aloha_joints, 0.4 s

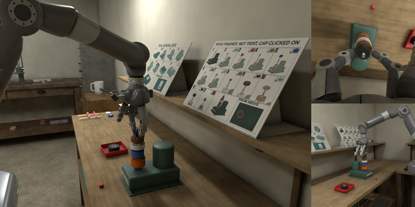R joints -13 20 6 92 -25 80 -95, 581 173 232, 0 0 -100, -5 100 0, 46, tips 0 -36 176, 30 124 157, 0 34 178, -30 125 157. Torso joints 707. Camera 264 -660 543, 42 88 -23, 90 -43 0
[-0.231, 0.352, 0.113, 1.611, -0.439, 1.393, -1.664, 0.30, 0.000, -0.036, 0.176, 0.030, 0.124, 0.157, 0.000, 0.034, 0.178, -0.030, 0.125, 0.157, 0.707]

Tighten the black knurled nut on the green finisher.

[-0.126, 0.357, 0.249, 1.614, -0.495, 1.396, -2.432, 0.17, 0.000, -0.025, 0.176, 0.030, 0.125, 0.157, 0.000, 0.022, 0.178, -0.030, 0.125, 0.157, 0.707]
